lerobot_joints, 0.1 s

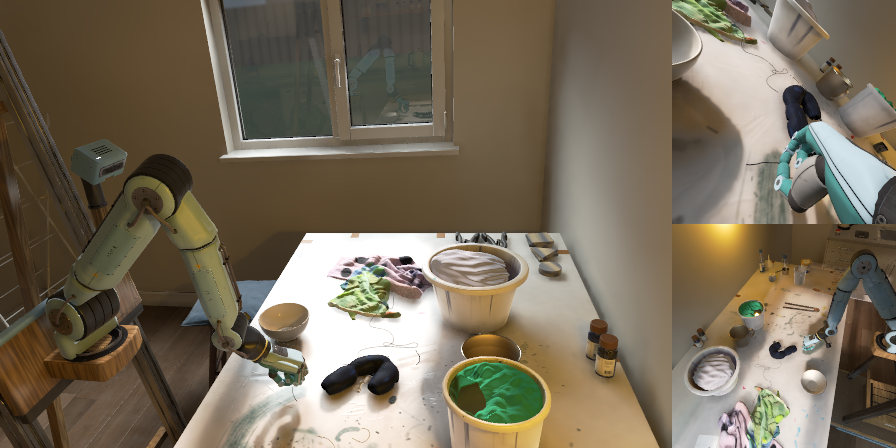R joints 11 39 17 140 -6 -36 -17, 676 28 21, 4 1 -100, 93 38 4, 0, tips 18 40 106, 20 51 107, 6 44 65, -10 41 58, -22 41 52. Torso joints 609. Camera 1064 -928 868, -22 90 -38, 97 20 -9
{"j1.pos": 10.5, "j2.pos": 39.4, "j3.pos": 16.9, "j4.pos": 140.4, "j5.pos": -6.2, "j6.pos": -35.6, "j7.pos": -16.8, "grip.pos": 0, "thumb_x.pos": 17.9, "thumb_y.pos": 40.2, "thumb_z.pos": 105.9, "index_x.pos": 19.6, "index_y.pos": 51.1, "index_z.pos": 107.5, "middle_x.pos": 6.3, "middle_y.pos": 44.5, "middle_z.pos": 64.7, "ring_x.pos": -10.1, "ring_y.pos": 41.1, "ring_z.pos": 58.1, "little_x.pos": -21.6, "little_y.pos": 41.0, "little_z.pos": 52.4, "t1.pos": 609.4}

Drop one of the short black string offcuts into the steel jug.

{"j1.pos": 11.6, "j2.pos": 34.2, "j3.pos": 18.4, "j4.pos": 141.0, "j5.pos": -6.5, "j6.pos": -31.0, "j7.pos": -15.1, "grip.pos": 0, "thumb_x.pos": 18.6, "thumb_y.pos": 43.5, "thumb_z.pos": 104.1, "index_x.pos": 20.1, "index_y.pos": 47.9, "index_z.pos": 105.5, "middle_x.pos": 6.3, "middle_y.pos": 44.0, "middle_z.pos": 65.0, "ring_x.pos": -10.0, "ring_y.pos": 41.5, "ring_z.pos": 57.7, "little_x.pos": -20.9, "little_y.pos": 40.2, "little_z.pos": 53.0, "t1.pos": 609.4}
